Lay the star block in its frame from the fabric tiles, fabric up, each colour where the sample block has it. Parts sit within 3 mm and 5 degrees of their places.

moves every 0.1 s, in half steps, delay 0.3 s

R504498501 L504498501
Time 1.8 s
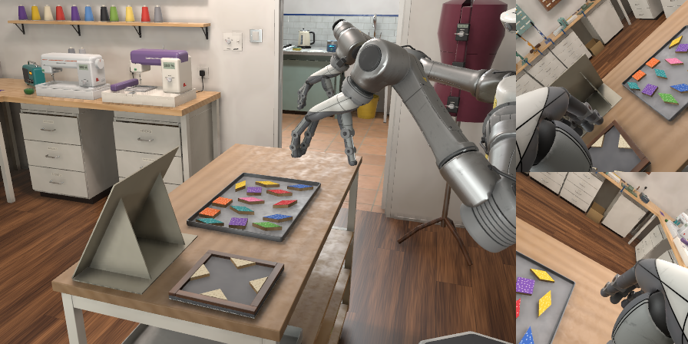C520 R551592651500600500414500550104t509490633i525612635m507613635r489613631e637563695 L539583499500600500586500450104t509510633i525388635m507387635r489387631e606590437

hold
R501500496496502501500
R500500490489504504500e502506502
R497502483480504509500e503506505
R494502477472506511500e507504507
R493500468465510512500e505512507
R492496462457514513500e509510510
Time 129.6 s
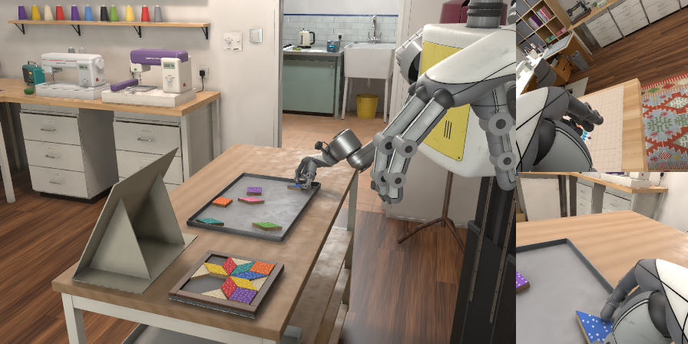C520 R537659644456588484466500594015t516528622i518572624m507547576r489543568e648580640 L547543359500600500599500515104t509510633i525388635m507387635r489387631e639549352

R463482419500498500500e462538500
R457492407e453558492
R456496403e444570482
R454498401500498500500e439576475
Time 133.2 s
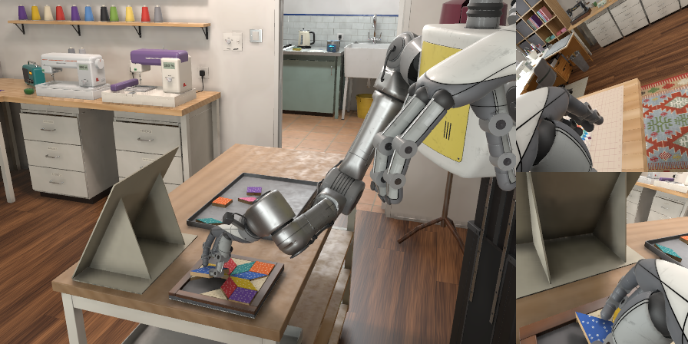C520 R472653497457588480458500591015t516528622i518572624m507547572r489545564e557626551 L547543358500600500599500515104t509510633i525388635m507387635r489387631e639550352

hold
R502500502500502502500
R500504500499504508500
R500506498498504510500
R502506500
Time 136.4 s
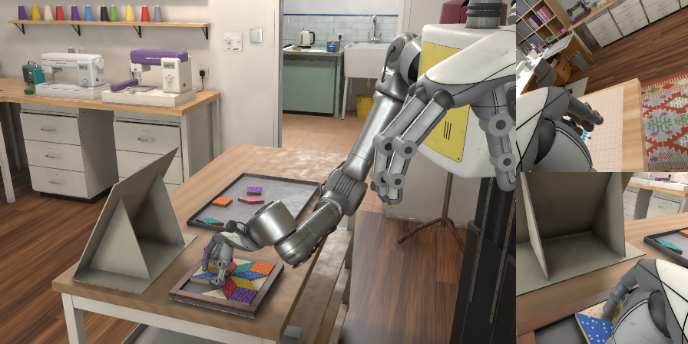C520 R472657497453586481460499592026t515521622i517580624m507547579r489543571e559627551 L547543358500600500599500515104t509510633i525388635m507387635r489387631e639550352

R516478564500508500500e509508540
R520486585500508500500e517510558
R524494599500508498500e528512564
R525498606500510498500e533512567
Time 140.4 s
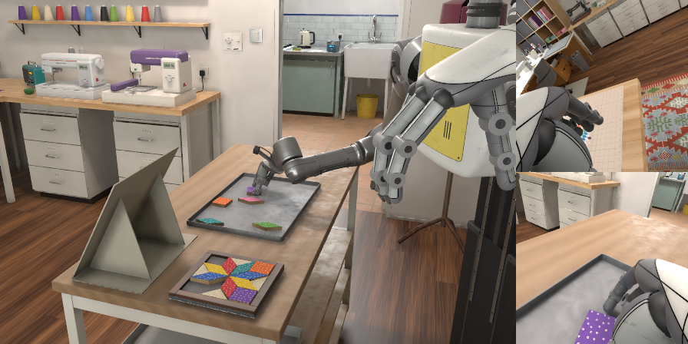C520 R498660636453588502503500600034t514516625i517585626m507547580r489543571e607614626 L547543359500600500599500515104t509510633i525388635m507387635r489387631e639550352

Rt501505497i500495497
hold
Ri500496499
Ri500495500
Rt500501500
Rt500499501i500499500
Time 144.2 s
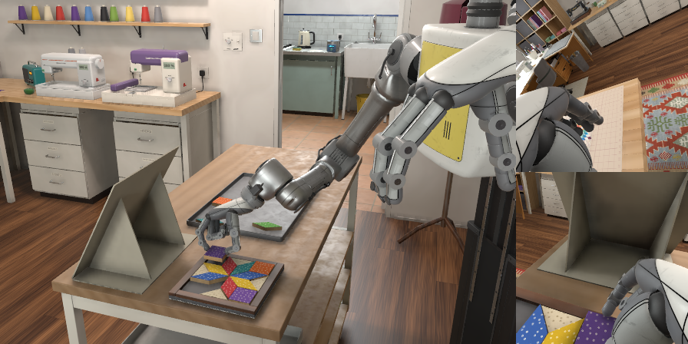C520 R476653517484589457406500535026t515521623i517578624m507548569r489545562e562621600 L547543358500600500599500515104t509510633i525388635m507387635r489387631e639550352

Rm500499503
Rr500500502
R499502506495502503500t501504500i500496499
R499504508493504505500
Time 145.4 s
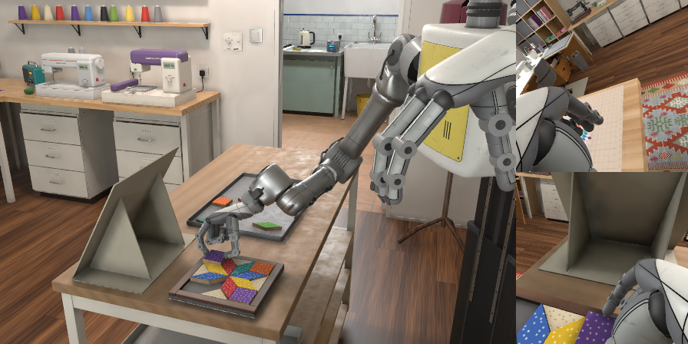C520 R475655517481587454407499536026t515521622i517578624m507548570r489545562e565622599 L547543358500600500599500515104t509510633i525388635m507387635r489387631e639550352

hold
hold
hold
Rt501503499i500497499
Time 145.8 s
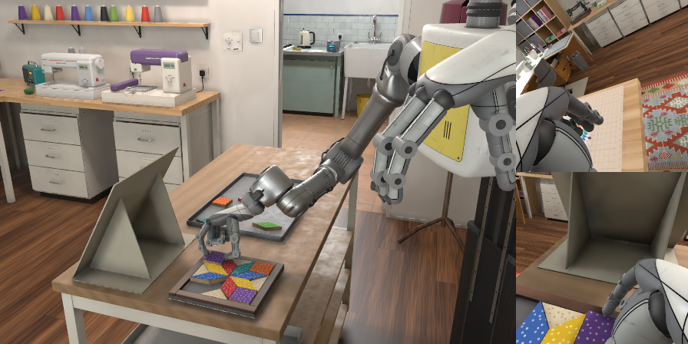C520 R475656517481587454407499536026t515521622i517578624m507548570r489545562e565623599 L547543358500600500599500515104t509510633i525388635m507387635r489387631e639550352

Rt500499500i500499500
Ri500501500
Rt500499500
Rt500499500i500503500m500500501
Rt499498501i499504500m500499505r500499504
Rt500499500m500500507r500499506
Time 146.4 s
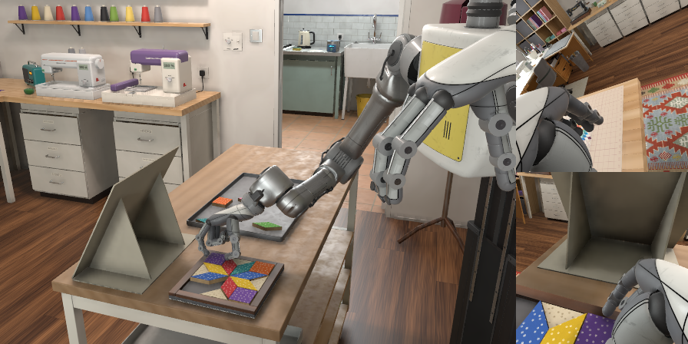C520 R475656517481587454407499536027t515520622i517578624m507548570r489545562e565623599 L547543358500600500599500515104t509510633i525388635m507387635r489387631e639550352

Rm500500506r500499506
R502492500i500501500m500500504r500499504
R502482500
R508478512500506500500e499496506
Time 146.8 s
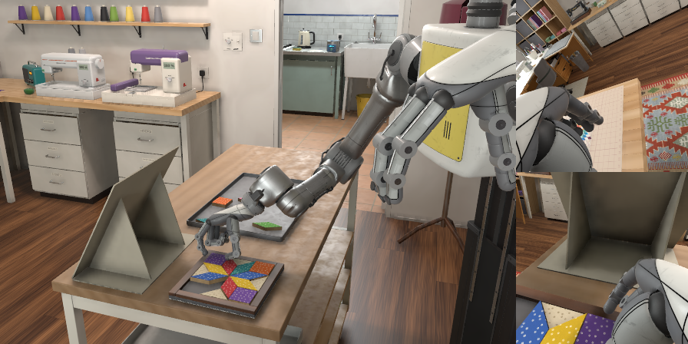C520 R475656517481587454407499536029t514519623i516582624m507547576r489544567e565623599 L547543358500600500599500515104t509510633i525388635m507387635r489387631e639550352

R521480530500518500500m500500501r500500501e515504505
R531484544500528500500m500500502r500500502
R535488555500532500500
R534494561502534498500
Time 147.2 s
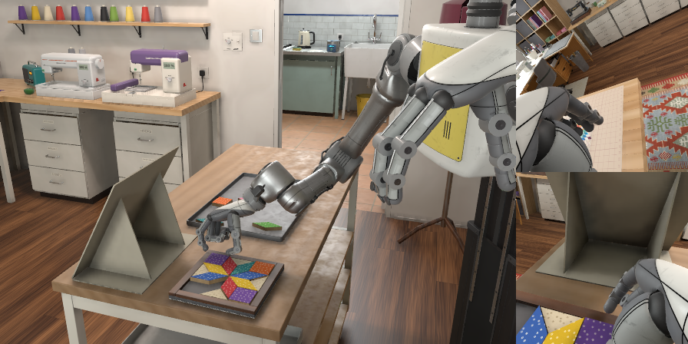C520 R476653518480587454408499540030t514519622i516583624m507547578r489543569e565622600 L547543358500600500599500515104t509510633i525388635m507387635r489387631e639550352

R530498564502536498500e539512497
R521498566500538498500e533510497
R515498569500536500500e529510497
R508500572502536500500e521508494
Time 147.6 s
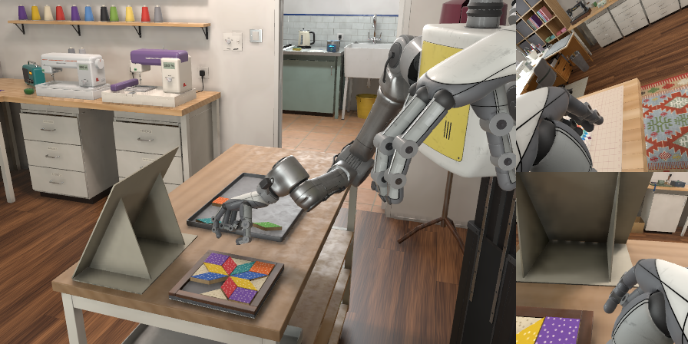C520 R483651531470587461420500560030t514519622i516583624m507547580r489543571e574626600 L548543358500600500599500515104t509510633i525388635m507387635r489387631e639550352

R500500571502536498500e512506490
R490500569502536498500e500506486
R480502568502538498500e491506482
R473502564502538498500e481504481
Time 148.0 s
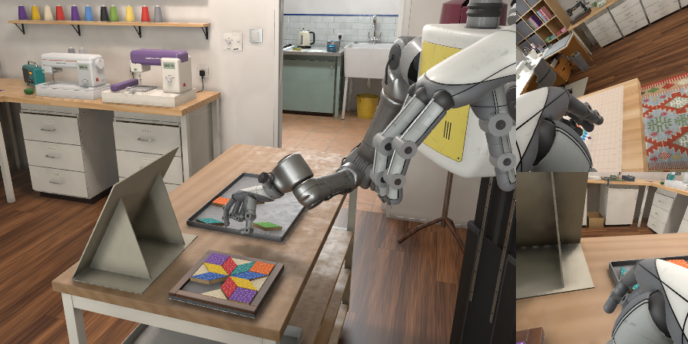C520 R485651546461587470439500579030t514519622i516583624m507547580r489543571e581627600 L547543358500600500599500515104t509510633i525388635m507387635r489387631e639550352

R467502561500536498500e471502477
R464502557500536500500e466502474
R461504552502536500500e460500471
R462506544502532498500
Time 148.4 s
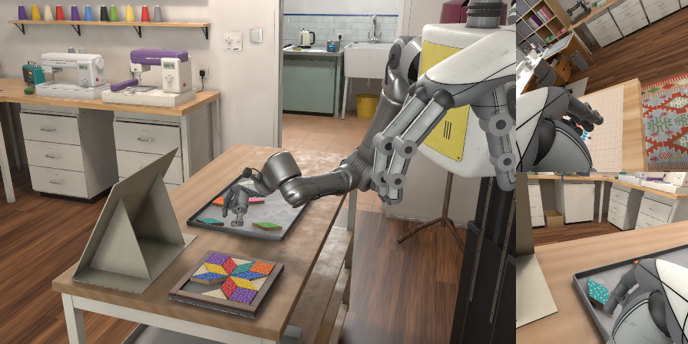C520 R480651560456588482462500593030t514519622i516583624m507547580r489543571e580628597 L547543358500600500599500515104t509510633i525388635m507387635r489387631e639550352

R470508531500524498500
R482506519500516500500
R494502509
hold
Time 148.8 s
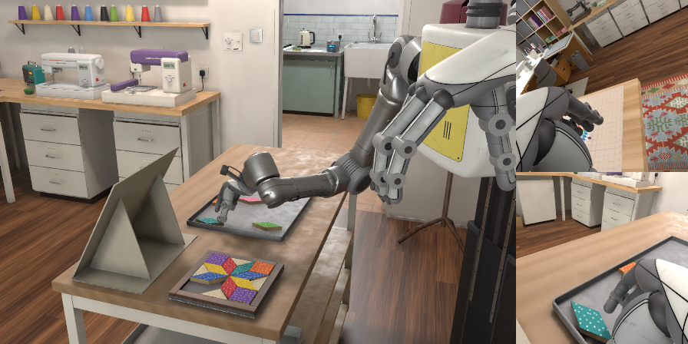C520 R471653570454588493486501599030t514519622i516583624m507547580r489543571e573628592 L547543358500600500599500515104t509510633i525388635m507387635r489387631e639550352

hold
hold
R499500504
R495502507t500503500i500496499m500500499r500500499
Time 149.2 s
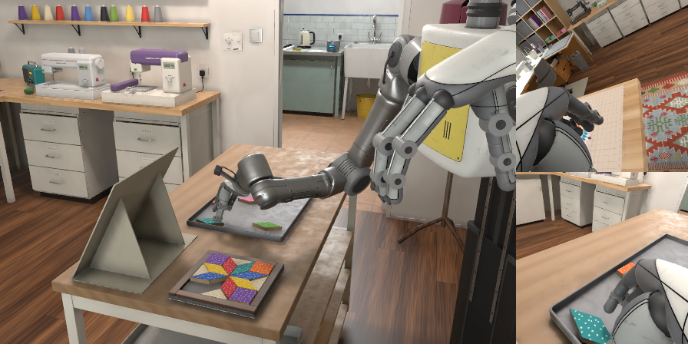C520 R470653572453588495491501600030t514519622i516583624m507547580r489543571e571628590 L547543358500600500599500515104t509510633i525388635m507387635r489387631e639550352

R494504509t500501500i500499500m499500500r499500500
R494504509t500502500i500499500r500501500
R494502511t500504499i500496499m500500498r500500498
R494502511t500498500i500499500m501500500r501500500
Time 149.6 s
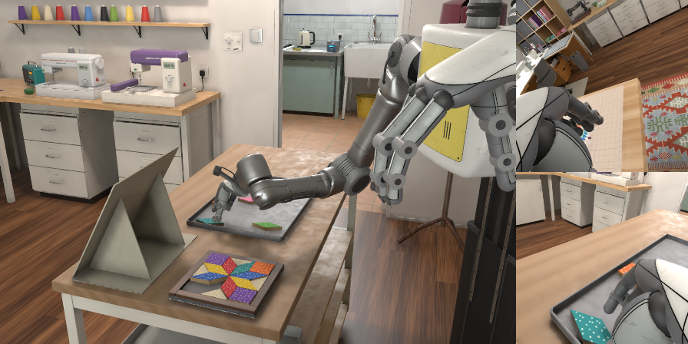C520 R469654573453588495491500600028t515520622i517581623m507547580r489543571e570628590 L547543358500600500599500515104t509510633i525388635m507387635r489387631e639550352

R494504509t500502500i500497500
R494504509t500499500i500502500r500500501
R496502510i500502500
R496502510
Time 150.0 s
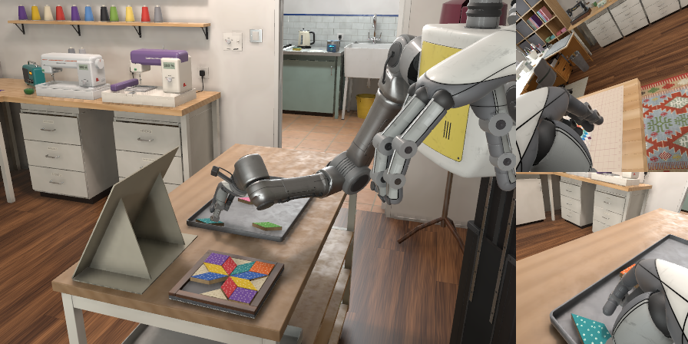C520 R467655575453588495491501600026t515521622i517579623m507547579r490543570e570628591 L547543358500600500599500515104t509510633i525388635m507387635r489387631e639550352

R494506509
R495506507500498500500
R497506508
R499506508
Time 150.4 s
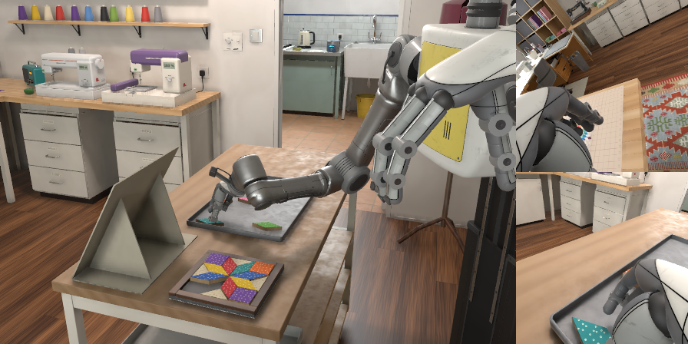C520 R466656576453588495491500600026t515521622i517580623m507547580r489543571e569627591 L547543358500600500599500515104t509510633i525388635m507387635r489387631e639550352

R499506504
R502504502
R502504500
R502504502
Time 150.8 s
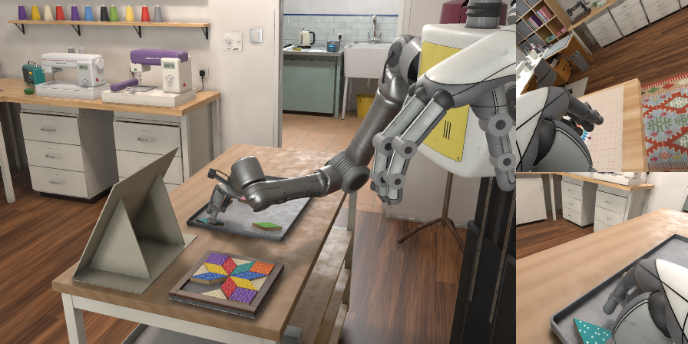C520 R465658577454588495490500599026t515521622i517580623m507547580r489543571e569627592 L547543358500600500599500515104t509510633i525388635m507387635r489387631e639550352

R502504502
R502504502e495496505
hold
Rt500499501
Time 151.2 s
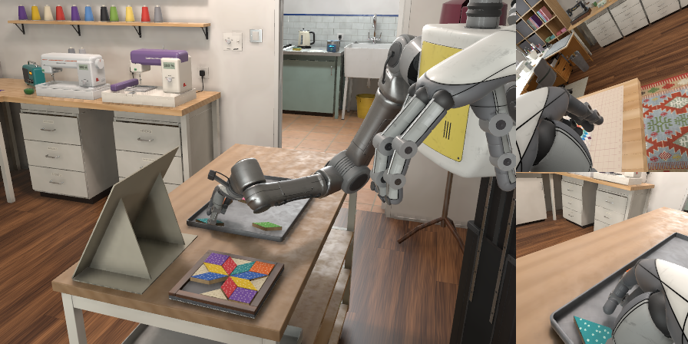C520 R465659577453588495490500599026t515521622i517580623m507547580r489543571e569627591 L547543358500600500599500515104t509510633i525388635m507387635r489387631e639550352

hold
Rt500498501
hold
R501500504
hold
R501502504
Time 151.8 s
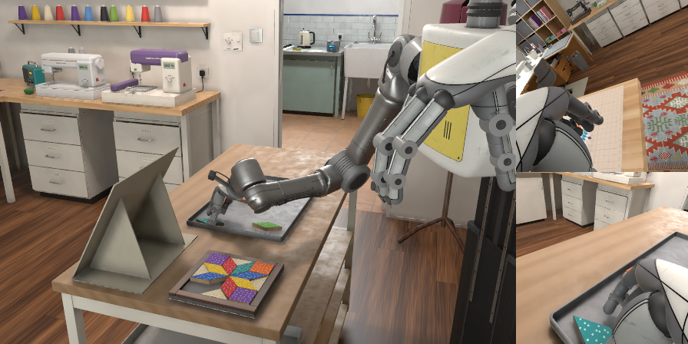C520 R465659577453588495490501599026t515522622i517580623m507547580r489543571e569627592 L547543358500600500599500515104t509510633i525388635m507387635r489387631e639550352

R501502504
R501500504
R501500504
R501500504
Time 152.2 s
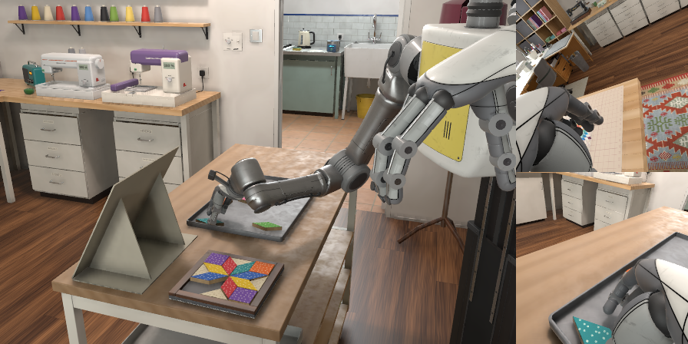C520 R465659578453588495490501599027t515521622i517580623m507547580r489543571e569627593 L547543358500600500599500515104t509510633i525388635m507387635r489387631e639550352

R501502506
hold
R501500506
R501500506
R501500508
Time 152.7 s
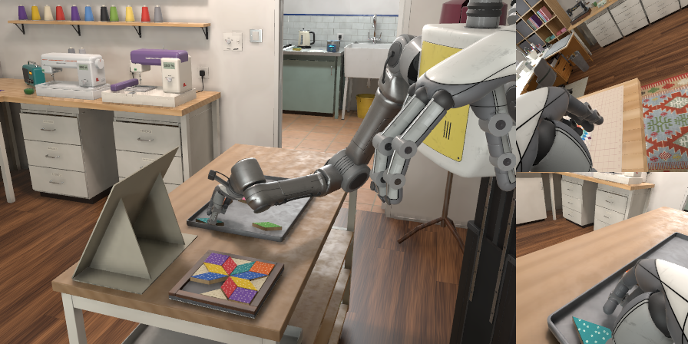C520 R465659578454588495490501599027t515520622i517580623m507547580r489543571e569627593 L547543358500600500599500515104t509510633i525388635m507387635r489387631e639550352

R501502508t500501500
R501502508
hold
hold
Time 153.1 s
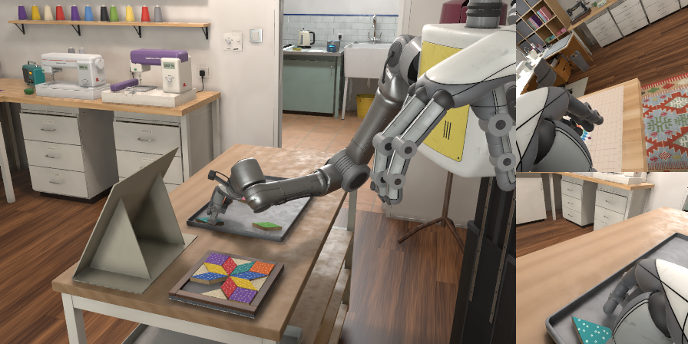C520 R465659579454588495490500599028t515520622i517580623m507547580r489543571e570627593 L547543358500600500599500515104t509510633i525388635m507387635r489387631e639550352

hold
hold
hold
R501498504500496500500
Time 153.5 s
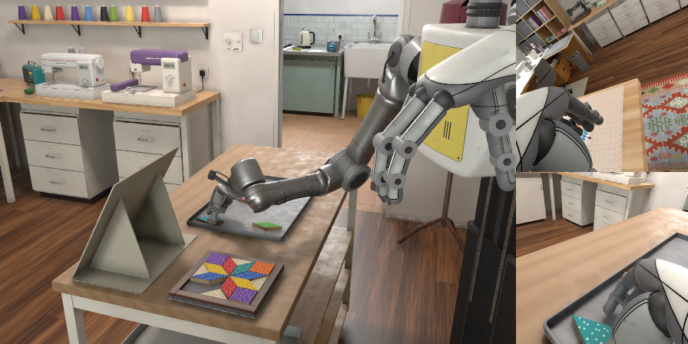C520 R464660580454588495490500599027t515521622i517580623m507547580r489543571e570626594 L547543358500600500599500515104t509510633i525388635m507387635r489387631e639550352

R501496506502494502500
R501496506
R501498506500498500500
R501500504
R502502502
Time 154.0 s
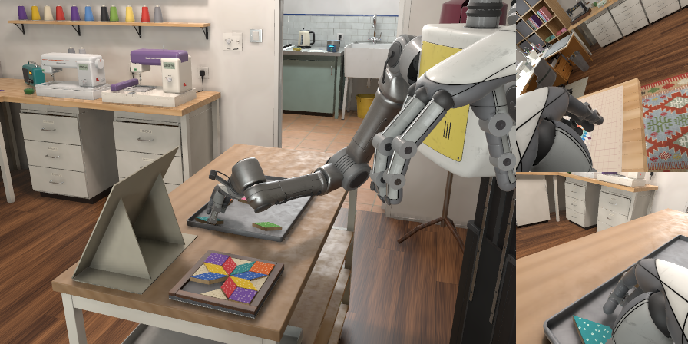C520 R464659581453588494487499599027t515521622i517580623m507547580r489543571e570626595 L547543358500600500599500515104t509510633i525388635m507387635r489387631e639550352

hold
R502500502
hold
hold
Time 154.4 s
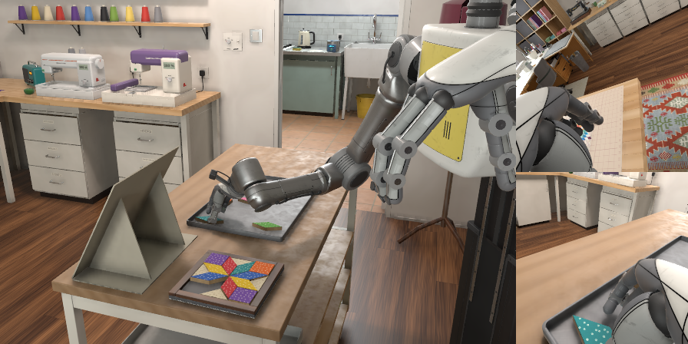C520 R464660581453588494486500599027t515521622i517580623m507547580r489543571e570626595 L547543358500600500599500515104t509510633i525388635m507387635r489387631e639550352

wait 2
Rt500503500i500497501
Rt501505500i500495501
hold
Rt501505500i501494500
Rt501505500i501494500
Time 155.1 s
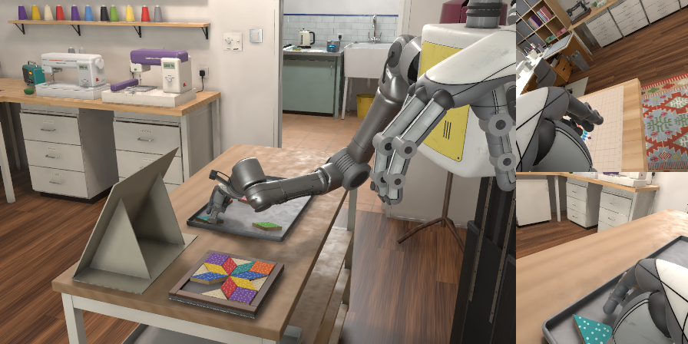C520 R464660581453588494486500599026t515521622i517580623m507547580r489543571e571626596 L547543358500600500599500515104t509510633i525388635m507387635r489387631e639550352

Rt501505500i501494500
Rt501505500i501494500
Rt500503499i500497498
Rt500505498i500495497m500500497r500500497
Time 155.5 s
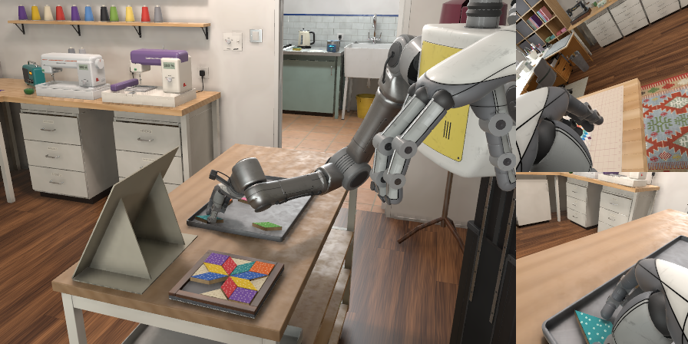C520 R464660581453588494486500599016t516528622i518572624m507547580r489543571e571626596 L547543358500600500599500515104t509510633i525388635m507387635r489387631e639550352

hold
R502494502t501506499m500500496r500500497
R502482502t501505499i501495499m500500497r500500497
R511470496500496500500m500500497r500501497
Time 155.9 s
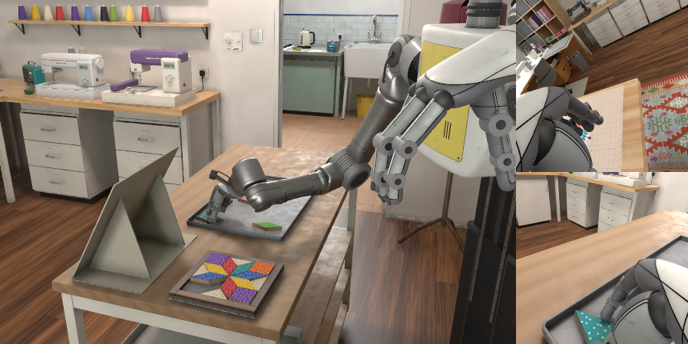C520 R464660581453588494486500599015t516528622i518571624m507547578r489544569e571626596 L547543358500600500599500515104t509510633i525388635m507387635r489387631e639550352

R525466484500490500500
R544470469500482500500e530502517
R559476453500476500500e541504521
R569484441500472500500e548506516
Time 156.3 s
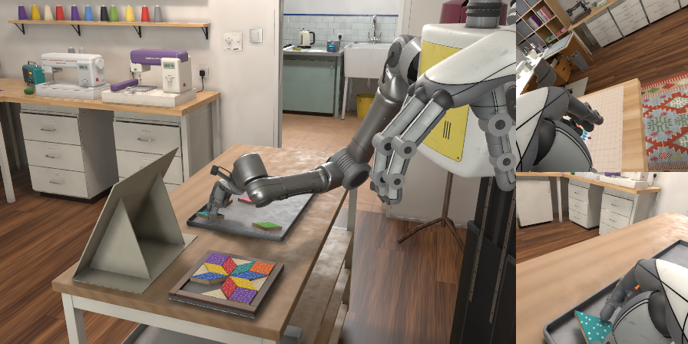C520 R466655580454588493484500599015t516528623i518571624m507547574r489544565e571626596 L547543358500600500599500515104t509510633i525388635m507387635r489387631e639550352

R573492431498472500500t501506499i501494498m500500499e549508510
R568496422498470500500m500501498r500501499e544508503
R561498417500468500500t501507498m500501498r500501498e535508498
R552500411500470500500t501507498m500501498e522508492
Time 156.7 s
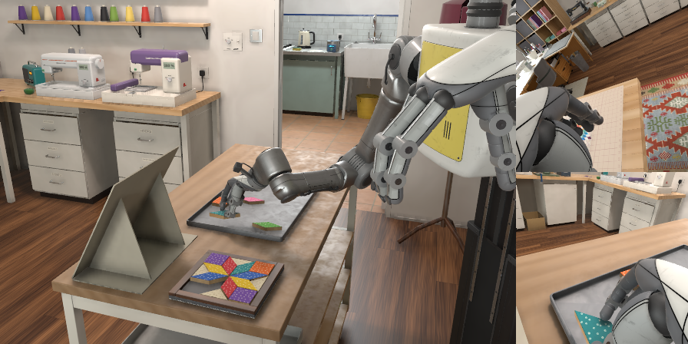C520 R479651569455588485467499594015t516528623i518571624m507547574r489544565e579627600 L547543359500600500599500515104t509510633i525388635m507387635r489387631e639550352

R544502406498470500500t501507498m500500498r500500498e509508485
R531502400498468500500e494508477
R517500397498468500500e481508470
R504500395498470500500e466506464
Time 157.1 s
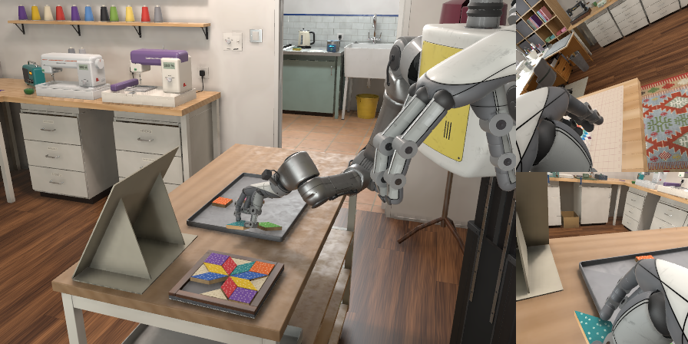C520 R492650550460588476447499585015t516528623i518571624m507548571r489545563e587629599 L547543358500600500599500515104t509510633i525388635m507387635r489387631e639550352

R489498397498470500500e454504460
R477498399498468500500e446500458
R468500401500468500500e438494459
R459500406500470500500e432490458
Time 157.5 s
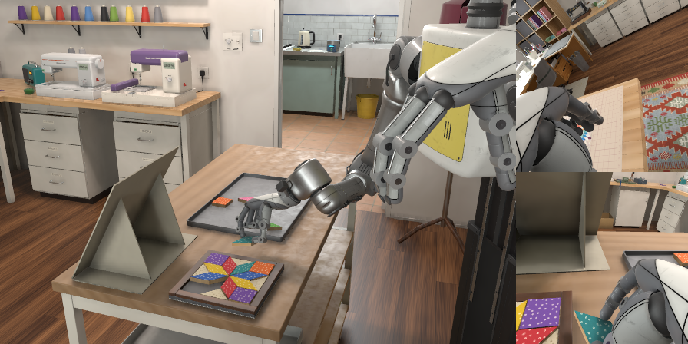C520 R495651527466588467429499571015t516528623i518571624m507548570r489545562e583630593 L547543358500600500599500515104t509510633i525388635m507387635r489387631e639550352

R450500410498470500500e430486460
R449500420498472500500e433482464
R453502433498476500500e440482470
R460504449498480500500
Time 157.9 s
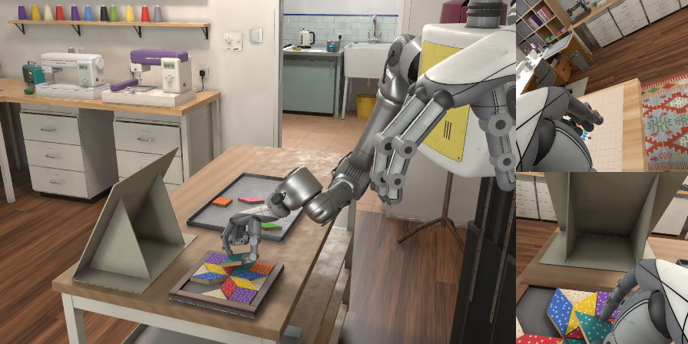C520 R488651505475589461415499553015t516528623i518571624m507548570r489545562e571630584 L547543358500600500599500515104t509510633i525388635m507387635r489387631e639549352

R468504464498484500500
R479504478498490502500
R491502492
Rt501506499
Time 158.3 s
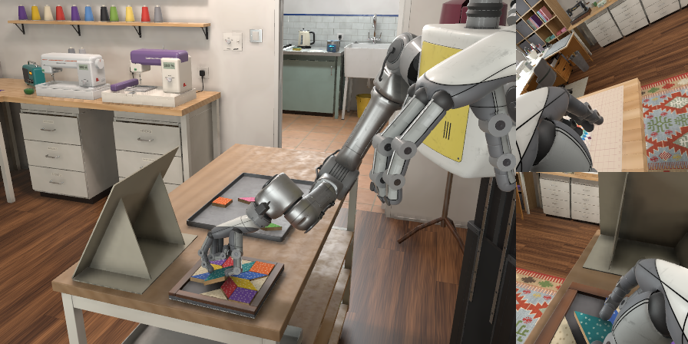C520 R478652491482589457407500538015t516528623i518571624m507548570r489545562e558626577 L547543358500600500599500515104t509510633i525388635m507387635r489387631e639550352

Rt501504499i500495498m500500501r500500501
Rm500500502r500500502
R500500502
R498502500499500504500m500500502r500500502
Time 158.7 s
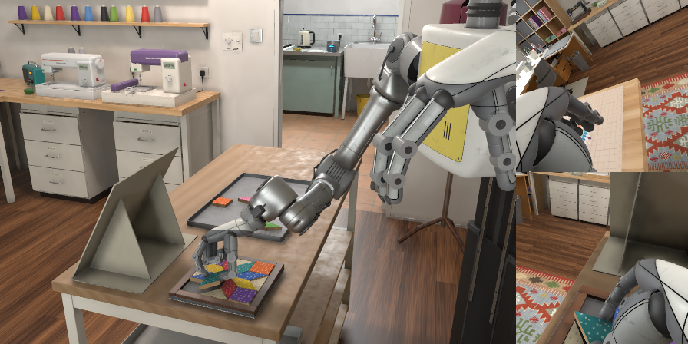C520 R476653489483588456406500535015t516528623i518571624m507548570r489545562e556625575 L547543358500600500599500515104t509510633i525388635m507387635r489387631e639550352

R498504498499502504500
R502506500
R504506503
R505506507
